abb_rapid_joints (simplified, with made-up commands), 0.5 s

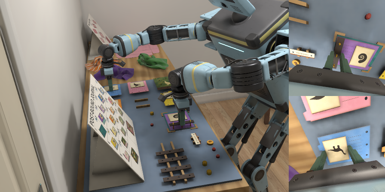R joints 110 53 -85 58 87 -84 23, 601 -498 35, 1 1 -100, 31 95 2, 67. L joints 125 22 -106 101 -88 75 61, 478 63 46, 0 0 -100, -30 -95 -1, 19. Torso joints 375. Base. Camera 1072 1084 763, -35 -83 -44, -90 43 -9
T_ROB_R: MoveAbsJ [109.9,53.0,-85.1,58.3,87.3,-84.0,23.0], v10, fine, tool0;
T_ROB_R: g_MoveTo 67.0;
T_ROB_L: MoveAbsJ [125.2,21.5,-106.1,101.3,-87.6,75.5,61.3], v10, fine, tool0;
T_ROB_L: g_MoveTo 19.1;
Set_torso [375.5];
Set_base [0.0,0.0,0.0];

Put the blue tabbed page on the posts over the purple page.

T_ROB_R: MoveAbsJ [110.8,53.7,-84.6,60.1,87.2,-85.3,24.0], v20, fine, tool0;
T_ROB_R: g_MoveTo 58.0;
T_ROB_L: MoveAbsJ [124.0,21.4,-106.8,101.1,-88.9,74.5,61.5], v30, fine, tool0;
T_ROB_L: g_MoveTo 10.0;
Set_base [-0.1,0.1,0.0];
